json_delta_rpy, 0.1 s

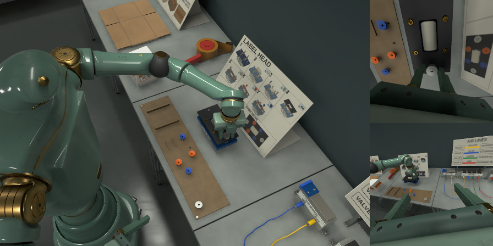R 416 -321 1262, 64 65 -41, 73 -68 5, 110. L 612 166 959, 1 0 -100, 99 16 1, 34. Base. Camera 473 -530 2000, -2 58 -81, 100 3 0

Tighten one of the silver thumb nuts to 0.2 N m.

{"left": {"rotation": {"roll": -0.3, "pitch": 0.0, "yaw": 11.8}}}
